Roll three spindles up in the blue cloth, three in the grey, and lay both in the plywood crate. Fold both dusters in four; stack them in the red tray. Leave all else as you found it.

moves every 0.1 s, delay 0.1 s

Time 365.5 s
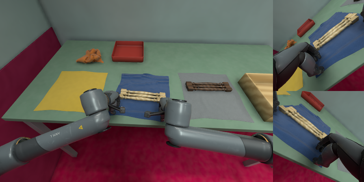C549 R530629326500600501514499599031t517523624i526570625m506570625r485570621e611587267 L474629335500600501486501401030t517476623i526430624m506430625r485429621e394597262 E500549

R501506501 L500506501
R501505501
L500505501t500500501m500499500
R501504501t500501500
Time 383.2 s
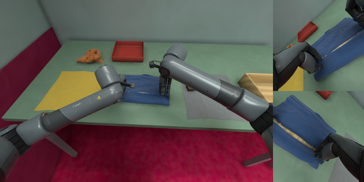C549 R533623355495589454510547588000t516539625i524552625m506550626r487548621e597580290 L482624357500600501489501401009t517466623i525440625m506440624r486440621e406595280 E500549

hold
R500499500
R500498500t501510497i500495498m500499498r500503500
Rt501501498i500503499m500505499r499508500
R500499500t501494499i501508500m500509499r499509500
R500499500t501492499i501510500m500509499r499508500
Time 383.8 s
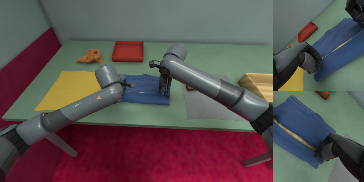C549 R533622355495589454510547588000t516540624i524554626m506553625r487551621e597580290 L482623357500600501489501401009t517466623i525440625m506440624r486440621e406595280 E500549

Ri501506499m500506500r499506500
Ri500502499m500502500
Rt500499500
Ri500499500r500501500
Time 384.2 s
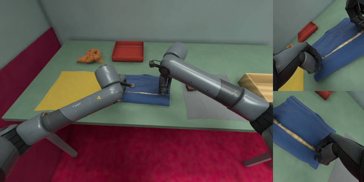C549 R533622355495589454510547588012t517533623i525561624m506561624r486560621e596580290 L482624357500600501489501401009t517466623i525440625m506440624r486440621e406595280 E500549

R500500500501500500500
R500500500502500500500
R500501499505500499500 L500500501
R500501498508500499500
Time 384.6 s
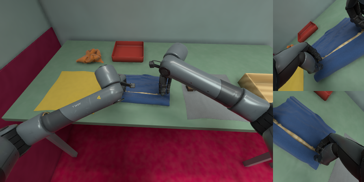C549 R533622355495590456510544589012t517532623i525560624m506561624r486561621e597580290 L482624357500600501489501401009t517466623i525440625m506440624r486440621e406595280 E500549

R500501497509500499500 L501500501
R500502497510500499500 L501499502
R500502498511500499500
R500501497511500499500 L500500502
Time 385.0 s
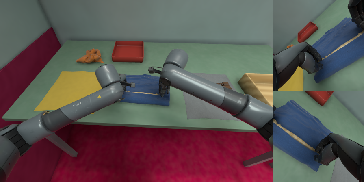C549 R533623355497595469511531595012t517532623i525560624m506561624r486561621e600581286 L482623358500600501489501401009t517466623i525440625m506440624r486440621e407595281 E500549

R500500497511500499500
R500501497511500499500 L500500502
R500500498511500499500 L500500502
R500500498511500499500 L500500502
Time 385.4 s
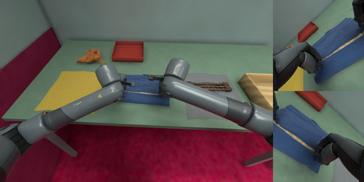C549 R534623354498599486511514598012t517532623i525560624m506561624r486561621e604583282 L482624359500600501489501401009t517466623i525440625m506440624r486440621e407595281 E500549

R500500498509500499500e506500493 L500500503
R500500500507500499500 L501500503
R500500503506500499500 L501500503
R501501504 L500501504
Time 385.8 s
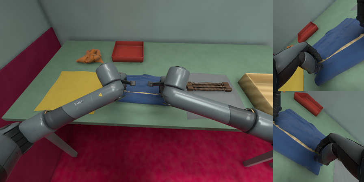C549 R533623355500600499511501599012t517532623i525560624m506561624r486561621e606583279 L482624360500600501489501401009t517466623i525440625m506440624r486440621e407594282 E500549

R501500504501500500500 L500500505
R500500505 L501500505
R500500506 L501500504
R500500506 L500500504
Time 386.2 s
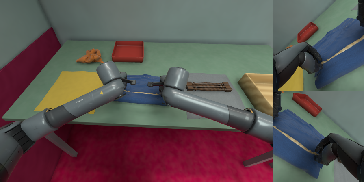C549 R534623357500600501511499599012t517532623i525560624m506561624r486561621e606583279 L482624363500600501489501401009t517466623i525440625m506440624r486440621e408594283 E500549

R500500505 L500500505
R501500505 L500500505
R501500506 L501500505
R501499506 L501500505
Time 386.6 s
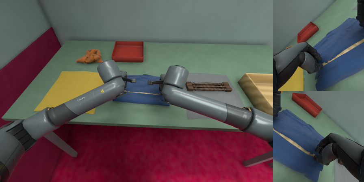C549 R534624359500600501511499599012t517532623i525560624m506561624r486561621e605583280 L482624365500600501489501401009t517466623i525440625m506440624r486440621e409594284 E500549

R501500505 L500500505
R500500505 L500500505
R500500505 L501500505
R501501505 L501500505
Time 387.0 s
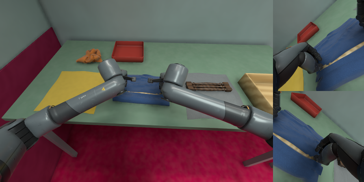C549 R534623362500600501511499599012t517532623i525560624m506561624r486561621e604583281 L483624367500600501489501401009t517466623i525440625m506440624r486440621e410594285 E500549

R501501506 L500500504
R500500506 L500500504
R500500505 L501500505
R501500505 L501500505
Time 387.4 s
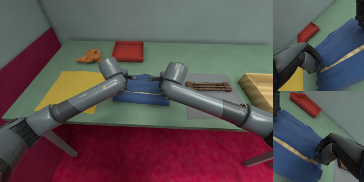C549 R534624364500600501511499599012t517532623i525560624m506561624r486561621e603583282 L483624369500600501489501401009t517466623i525440625m506440624r486440621e411593286 E500549

R501500505 L500500505
R501500505 L500500505
hold
R500500502 L501500502
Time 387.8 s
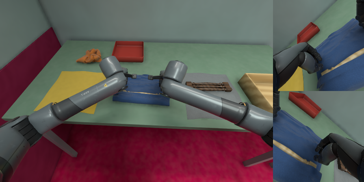C549 R535624366500600501511499599012t517532623i525560624m506561624r486561621e602583283 L483624371500600501489501401009t517466623i525440625m506440624r486440621e412593287 E500549

R500500501
L500500500
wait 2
R500498499t500497500i500504500m500503500r500503500 L500498499t500502500i500498500m500498500r500498500
R500496498501500500500t500493500i501508500m500507500r499507500 L500497498t500508500i501493500m500492500r499492500
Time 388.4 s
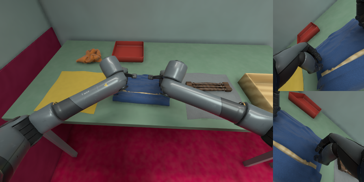C549 R535624367500600501511499599012t517532623i525560624m506561624r486561621e602583283 L483624372500600501489501401009t517466623i525440625m506440624r486440621e413593287 E500549

R500494495503500500500 L499494495502500500500t500508500i501492500m500492500
R499493491504500499500 L498493492504500499500e491499495
R498493487506500499500 L498493489506500499500i500498500
R498494484508500499500r500501500e509500489 L497494486508500499500
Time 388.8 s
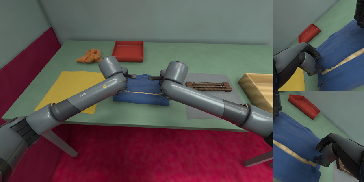C549 R535622365501600505511495599025t517526623i525568624m506567624r486568621e603583281 L483622370500600504489504401025t517474623i525432625m506432624r486432621e410593286 E500549

R498497481509500499500e510501487 L497496484510500499500
R498498480510500499500 L497498483510500499500
R498500480510500499500 L497500483510500499500
R498501482509500499500 L497501484509500499500
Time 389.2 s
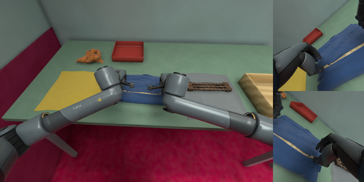C549 R534620357502598518511481598026t517526623i525568624m506568624r486568621e607584276 L482620363502598518489518402026t517474623i525432625m506432624r486432621e405595279 E500549

R498504485507500499500 L498504487507500499500
R498505489505500499500 L499505490505500499500
R499505493503500500500 L499505494503500500500
R499503496502500500500 L499503497502500500500
